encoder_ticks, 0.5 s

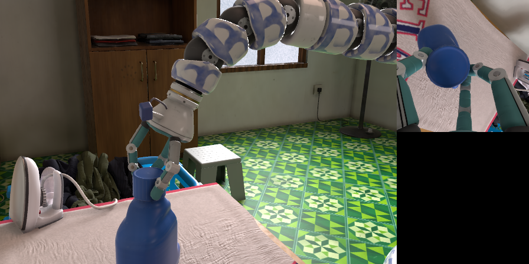R joints -52 33 29 1 -3 -23 76, 1022 -71 275, 49 1 -87, 11 -99 5, 34, tips 0 -59 146, 5 7 143, -3 7 142. Torso joints 175. Camera 1183 559 557, -37 -88 -29, -92 39 0
1458,2419,2377,2064,2017,1781,2911,34,0,-59,146,5,7,143,-3,7,142,175

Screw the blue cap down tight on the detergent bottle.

1514,2386,2290,2102,1859,1729,3388,20,0,-16,137,-15,-17,120,12,-20,122,175
